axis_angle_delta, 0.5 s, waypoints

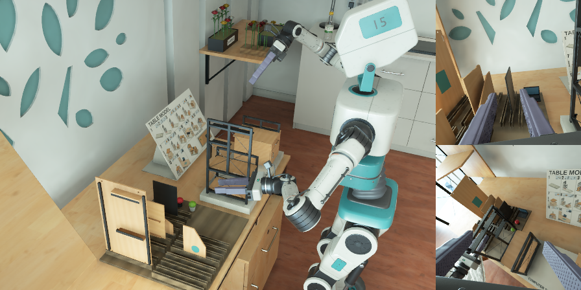R 505 -72 503, 38 65 -66, 35 -76 -55, 128. L 493 299 206, 96 16 -21, 16 -99 -2, 42. Base. Camera -27 1590 1248, 32 -79 -52, -92 -39 2

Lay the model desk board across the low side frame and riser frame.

right position: 0.0 0.0 0.0
left position: 6.7 18.8 0.2; rotation: -0.09 0.71 -0.70 10.3
